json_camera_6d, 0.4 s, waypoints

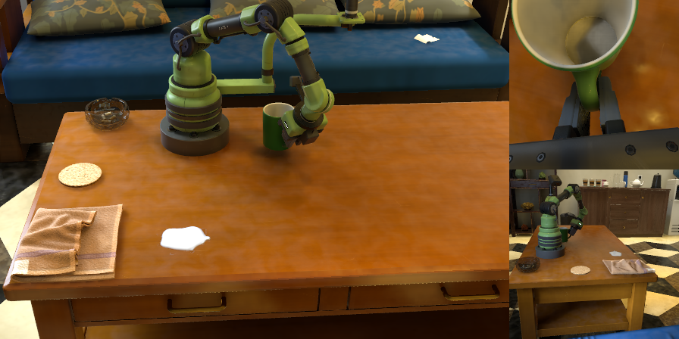R 90 -76 1573, -28 41 87, 88 -24 40, 14. Camera 866, 1 -84 -54
{"arm": {"position": [0.090, -0.076, 1.573], "rotation": [-0.374, -0.878, 0.299, 0.885, -0.241, 0.399], "gripper": 0.014}}

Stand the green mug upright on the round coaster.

{"arm": {"position": [0.076, -0.076, 1.564], "rotation": [-0.401, -0.874, 0.276, 0.867, -0.264, 0.422], "gripper": 0.000}}
